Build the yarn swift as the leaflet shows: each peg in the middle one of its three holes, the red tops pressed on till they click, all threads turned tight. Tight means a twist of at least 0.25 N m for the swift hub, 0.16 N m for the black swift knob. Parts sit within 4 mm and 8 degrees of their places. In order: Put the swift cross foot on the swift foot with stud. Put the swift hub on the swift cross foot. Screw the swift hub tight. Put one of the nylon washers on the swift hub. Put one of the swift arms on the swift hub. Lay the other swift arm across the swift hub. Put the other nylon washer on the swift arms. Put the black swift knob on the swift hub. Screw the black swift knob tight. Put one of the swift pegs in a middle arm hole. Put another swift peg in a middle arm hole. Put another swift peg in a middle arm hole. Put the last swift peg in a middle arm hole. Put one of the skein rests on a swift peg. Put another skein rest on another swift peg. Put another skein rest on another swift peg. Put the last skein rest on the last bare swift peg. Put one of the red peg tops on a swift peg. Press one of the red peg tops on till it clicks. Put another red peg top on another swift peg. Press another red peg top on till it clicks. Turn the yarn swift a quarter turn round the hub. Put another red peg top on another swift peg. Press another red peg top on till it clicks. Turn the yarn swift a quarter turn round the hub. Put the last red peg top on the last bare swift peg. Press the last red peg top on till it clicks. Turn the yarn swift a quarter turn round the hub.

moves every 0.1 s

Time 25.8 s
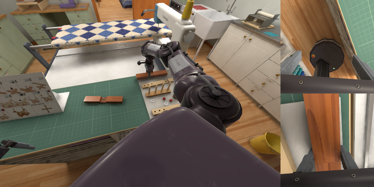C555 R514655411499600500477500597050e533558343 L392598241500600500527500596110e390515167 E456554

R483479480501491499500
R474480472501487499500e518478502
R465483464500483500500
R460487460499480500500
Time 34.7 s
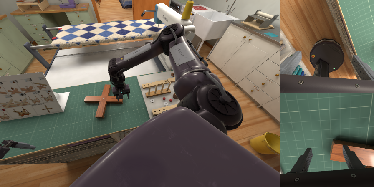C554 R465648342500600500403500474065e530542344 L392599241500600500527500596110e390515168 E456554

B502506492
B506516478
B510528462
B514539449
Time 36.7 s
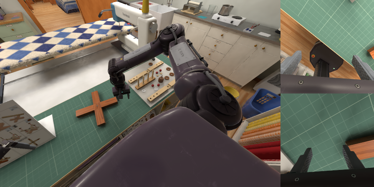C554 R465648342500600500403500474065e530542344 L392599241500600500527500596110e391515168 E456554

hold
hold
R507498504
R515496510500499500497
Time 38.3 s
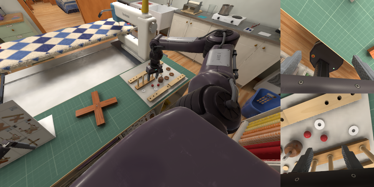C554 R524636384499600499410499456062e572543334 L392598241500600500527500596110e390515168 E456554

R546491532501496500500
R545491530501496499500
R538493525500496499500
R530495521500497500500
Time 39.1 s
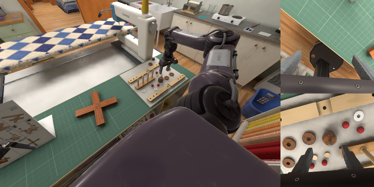C554 R547632400500600500413500450062e573543334 L392598241500600500527500596110e390515168 E456554

hold
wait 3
R499498498
R498498497
hold
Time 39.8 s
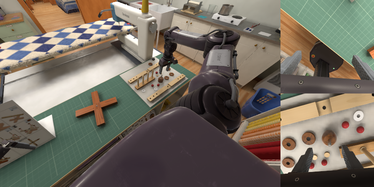C554 R546632400500600500413500450062e573543334 L392598241500600500527500596110e390515168 E456554

hold
hold
R500500498
R499503498
R497506498
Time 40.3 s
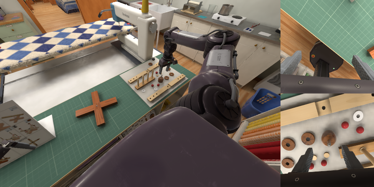C554 R546633400500600500413500450062e573543334 L392598241500600500527500596110e390515168 E456554

R496509498
R497515498
R498520499
R500524499
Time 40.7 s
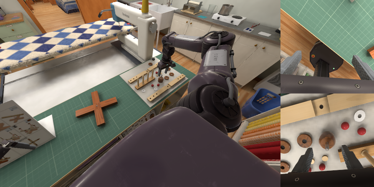C554 R545640400500600500413500450062e571545335 L392598241500600500527500596110e390515168 E456554

R500526498
R500527498
R500526498500501501500
R500522499
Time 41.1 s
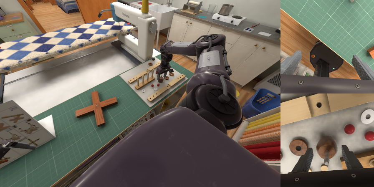C554 R544652400500600500413500450062e567548337 L392598241500600500527500596110e390515168 E456554

R500516499500500500500
R500509499
R500504498
R501501498
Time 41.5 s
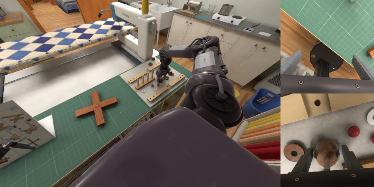C554 R544658400500600499413499450062e565550338 L392598241500600500527500596110e390515168 E456554

hold
hold
R500498499500500500460
R500498499500500500460
R500499498501500500460
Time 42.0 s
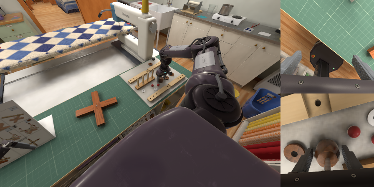C554 R545658400500600499413499450059e565550338 L392598241500600500527500596110e390515168 E456554

R500499498501500500460
R500499498500500500490
R500499499500500500490
R500499499500500500490
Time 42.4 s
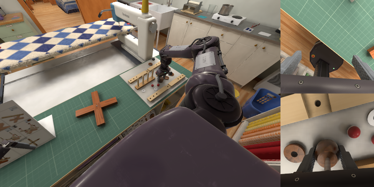C554 R545658400500600500413500450048e565550338 L392598241500600500527500596110e390515168 E456554

hold
hold
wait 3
R500495498 L501503501501501501475
R499490498 L503506505501503503460
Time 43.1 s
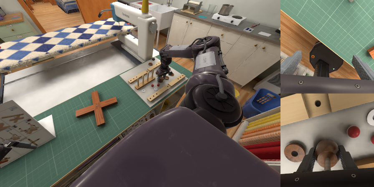C554 R545657400500600500413500450048e565550338 L392599242499600501528500596110e390515168 E456554

R496484495500498500500 L506510509502506505460
R491479491500495500500 L508515512503508506460
R482478481500489500500 L508518515503508507500
R473479472500484500500 L509520517504509508460
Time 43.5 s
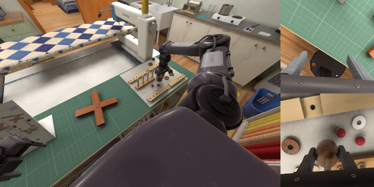C554 R539649394500600500420500440048e570547335 L395606248489599504540500592079e388514175 E456554

R464483465500480500500 L510520518505510508460
R457488461500476500500 L510520519505510508460e493506528
R453492461499474500500 L510520519505510508460e492512529
R451495462499474500500 L510520519505511508460e491517527
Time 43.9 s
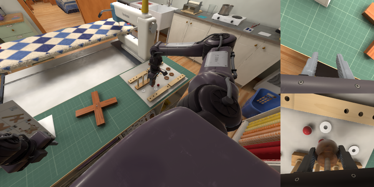C554 R520644378500600500447500415048e572545334 L400616258478597514553500585032e385516187 E456554

R451496463500475500500 L510520519506511508461e494515527
R450496464500474500500 L510520519506510508500
R448497466500474500500 L511519519506510507500
R448498469500474501500 L511519520507510507500e495522523
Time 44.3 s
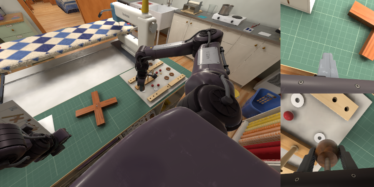C554 R497643363500600500484500401048e562544339 L404624267471592526566500575000e384521200 E456554

R447500470499475501500 L511519519507510507500e495525521
R445500472499475500500 L511519519507510506500e499520522
R444500475500474500500 L511519520508510506500e501516521
R444500476500474500500 L512519519508510506500e500519517
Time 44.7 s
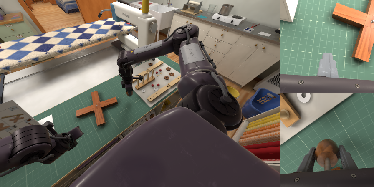C554 R473644352500600499523499403048e542542344 L410633276467585540577500564000e383530209 E456554

R443500478500475501500 L512518519508510506500e497528509
R442499480500475501500 L512518519508510505500e497527505
R442500482500474500500 L512518518508510504500e497524501
R442500484501474500500 L511516517508510505500e497523498
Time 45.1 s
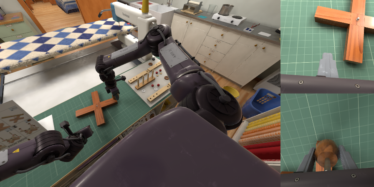C554 R448645343501600499559499419048e517542342 L415642285468577554586500552000e383541213 E456554

R444500486501475501500 L509514515508509504500e497518497
R447499489500476501500 L508511512507508503500e501510499
R457499492500480501500 L507507509505506502500e501506502
R468499494500486501500 L506505507503504501500e500505504
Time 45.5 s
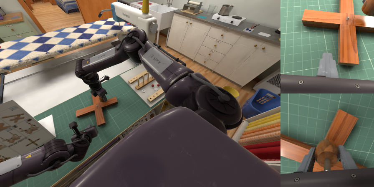C554 R427645339500600499582499443048e496543333 L418647290470571564590500543000e383547213 E456554

R480500497500492501500 L504504505e502508500
R490499499500496500500 L503503503e499508498
Le501504499
R501499499
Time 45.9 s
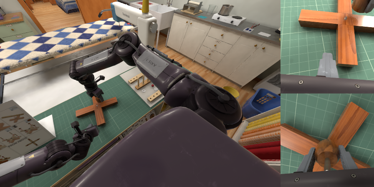C554 R422645339500600499585499448048e489543329 L419648292471571564591500542000e383550213 E456554

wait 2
L501499500
hold
R502499500
R503499501
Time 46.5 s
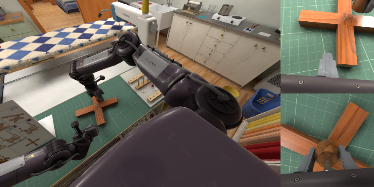C554 R422645339500600499585499448048e489543329 L419647292471571564591500542000e383550213 E456554

hold
hold
hold
L501505502e501507501
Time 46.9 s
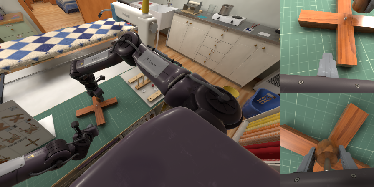C554 R422645339500600499585499448048e490543329 L419648292471571564591500542000e383550213 E456554

L500511505e501512502
L500516507e502516503
L501518508e504521503
L502516506e503518502
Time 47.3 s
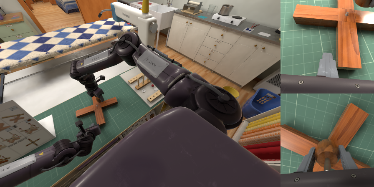C554 R422645339500600499585499448048e490543329 L419655295471571564591500542000e384557214 E456554

L502512503e504514503
L502507501e502510500
L502503500e501509497
L502500500e500505497
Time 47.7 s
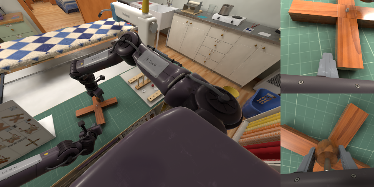C554 R422645339500600499585499447048e490543329 L419658296471571564591500542000e384561214 E456554

Le500503498
hold
hold
R499501495
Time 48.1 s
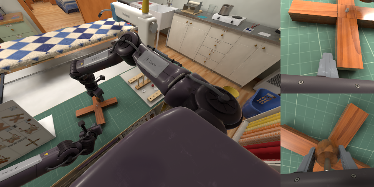C554 R422645339500600499585499447048e490543329 L419658296471571564591500542000e384562213 E456554

R496502490
R492504484
R489506480
R491507482
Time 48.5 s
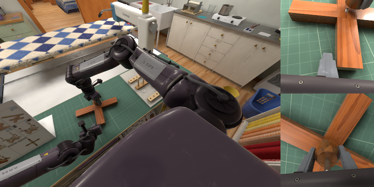C554 R418648332500600499585499448048e486545326 L419658296471571564591500542000e384562213 E456554

R494506487
R497504493
R500503497
R501501499
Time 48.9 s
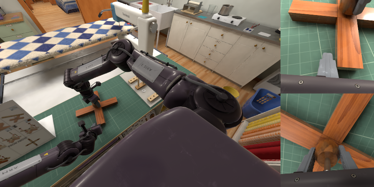C554 R416650330500600499585499447048e484547324 L419658296471571564591500542000e384562213 E456554

hold
hold
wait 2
R502499499501500500500
R502500499
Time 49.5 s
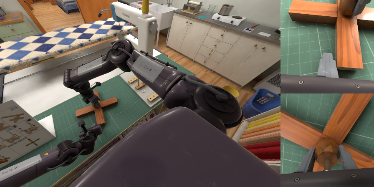C554 R416650329500600500585500447048e484547324 L419658296471571564591500542000e384562213 E456554

R501501500
R501503500
R501503499
hold
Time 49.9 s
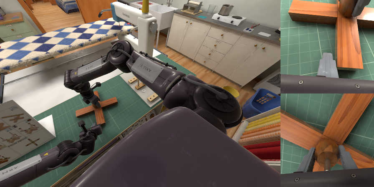C554 R416651330500600500585500447048e483548323 L419658296471571564591500542000e384562213 E456554

hold
R502501499500523500500
R502501499500545500500
R502501499500553500500
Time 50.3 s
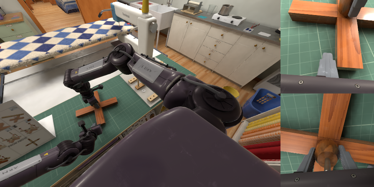C554 R416651330500600500555500417048e484550324 L419658296471571564591500542000e384562214 E456554

R502501499500554500500
R502501499500554500500
R501501499500554500500
R501501499500554500500e501509498
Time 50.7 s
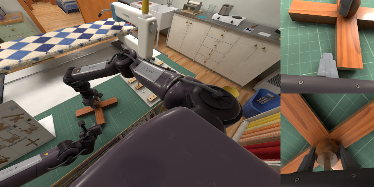C554 R416651329500600500478500403048e485556325 L419658296471571564591500542000e384562214 E456554

R501501499501553500500e499504497
R501501499501553500500e498502497
R501501499500554500500e497502497
R501501499501554501500e499503499
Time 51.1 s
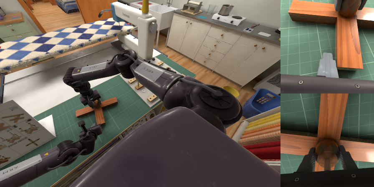C554 R416651329500600500414500449048e486557325 L419658296471571564591500542000e384562214 E456554

R501501500501554500500e498502497
R501501500500554500500e499503497
R501501500500554501500e499503499
R501501500500554500500e496501496
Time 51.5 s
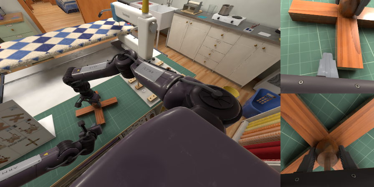C554 R416651329500600500404500527048e486557325 L419658296471571564591500542000e384562214 E456554

R502501500500554501500e496502498
R502501500501554501500e499502499
R502501500500554500500e497501497
R502501500500553501500e496502498
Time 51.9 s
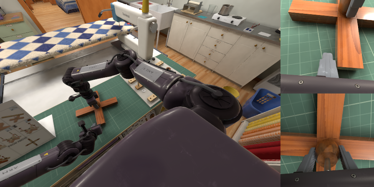C554 R416651329500600501453499588048e485557325 L419658296471571564591500542000e384562214 E456554

R502501500501553501500e496502498
R502501500501554500500e497501496
R502501500501554500500e498503496
R502502500501553500500e498503496
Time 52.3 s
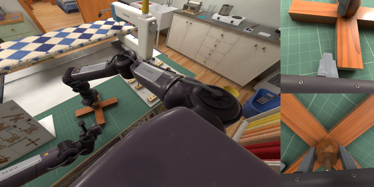C554 R416651330500600501532499595048e485557324 L419658296471571564591500542000e384562213 E456554

R502501500501554500500e497500496
R502501500501554500500
R502500500501550500500e498507497
R502500499501531500500
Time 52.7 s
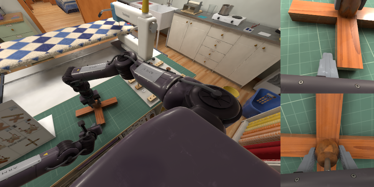C554 R416651330500600500588500548048e485558324 L419658296471571564591500542000e384562213 E456554

R502500499501511500500
hold
hold
R502500499500499500514
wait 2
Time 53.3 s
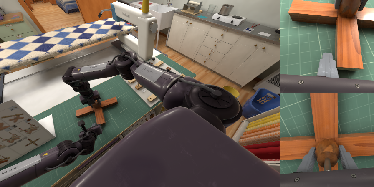C554 R416651330500600500590499545048e486558325 L419658296471571564591500542000e384562213 E456554

hold
hold
R501498499501500500500
R501498499501496500500
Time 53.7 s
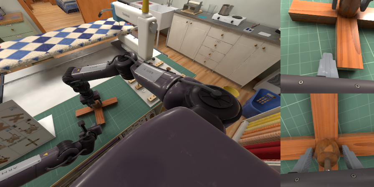C554 R416651329501600501589499545062e486558324 L419658296471571564591500542000e384562213 E456554

R502499499500476500500
R502499499499455500500
R502499500499445500500
R501499499500443500500e493487496
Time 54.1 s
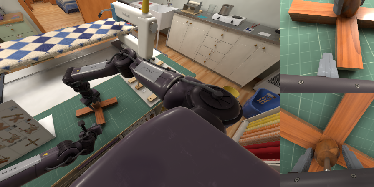C554 R416651330500600500542500591062e485556325 L419658296471571564591500542000e384562213 E456554

R502499499500443500500
R502499499500443500500
R502499499500443500500
R501498500501443500500e493486494
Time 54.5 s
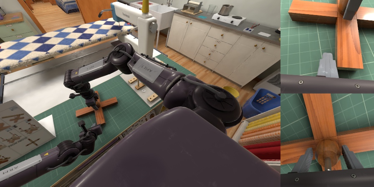C554 R416651329500600501457500590062e484550324 L419658296471571564591500542000e384562214 E456554

R501499500501443500500
R501499499500443499500
R502500500500444499500e495498496
R501499500500444500500e499503498
